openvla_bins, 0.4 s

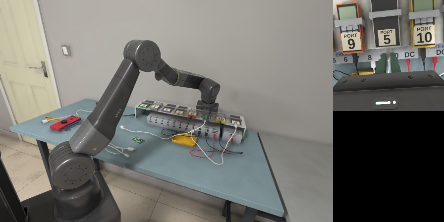R 225 49 921, 7 71 70, 94 18 -28, 10. Base. Camera 505, 5 -92 -40

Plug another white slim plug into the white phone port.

131 124 136 132 129 126 0 128 128 128
